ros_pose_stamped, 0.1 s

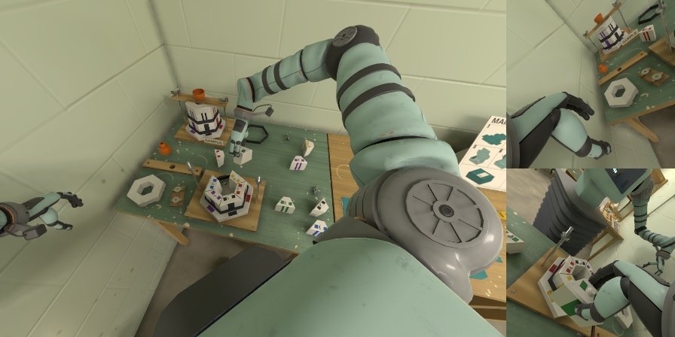R 464 -241 191, 0 0 -100, -54 84 0, 31, tips 13 17 104, 17 60 105, 4 61 105. L 488 259 192, 0 0 -100, -94 34 0, 50, tips 13 -8 105, 17 -71 106, 4 -71 105. Base. Head -33 50. Camera 93 -42 644, 49 -35 -80, -54 -84 4
right_pose: {position: {x: 0.4644, y: -0.2409, z: 0.1909}, orientation: {x: -0.282, y: 0.959, z: 0.000, w: 0.002}}
right_gripper: {position: 0.0307}
right_thumb: {thumb_x: 0.0128, thumb_y: 0.0174, thumb_z: 0.1045}
right_index: {index_x: 0.0172, index_y: 0.0604, index_z: 0.1053}
right_middle: {middle_x: 0.0037, middle_y: 0.0608, middle_z: 0.1052}
left_pose: {position: {x: 0.4876, y: 0.2594, z: 0.1917}, orientation: {x: 0.576, y: -0.818, z: 0.001, w: 0.000}}
left_gripper: {position: 0.0503}
left_thumb: {thumb_x: 0.0127, thumb_y: -0.0077, thumb_z: 0.1045}
left_index: {index_x: 0.0173, index_y: -0.0708, index_z: 0.1055}
left_middle: {middle_x: 0.0037, middle_y: -0.0706, middle_z: 0.1053}
base: {forward: 0.0000, left: 0.0000, turn_left: 0.000}
head: {pan: -0.568, tilt: 0.869}

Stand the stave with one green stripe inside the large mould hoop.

right_pose: {position: {x: 0.4617, y: -0.2038, z: 0.1998}, orientation: {x: -0.423, y: 0.906, z: 0.000, w: 0.001}}
right_gripper: {position: 0.0156}
right_thumb: {thumb_x: 0.0154, thumb_y: 0.0418, thumb_z: 0.0966}
right_index: {index_x: 0.0168, index_y: 0.0438, index_z: 0.1005}
right_middle: {middle_x: 0.0040, middle_y: 0.0514, middle_z: 0.1022}
left_pose: {position: {x: 0.4874, y: 0.2594, z: 0.1918}, orientation: {x: 0.575, y: -0.818, z: 0.001, w: 0.000}}
left_gripper: {position: 0.0511}
left_thumb: {thumb_x: 0.0123, thumb_y: -0.0071, thumb_z: 0.1045}
left_index: {index_x: 0.0173, index_y: -0.0710, index_z: 0.1055}
left_middle: {middle_x: 0.0037, middle_y: -0.0710, middle_z: 0.1053}
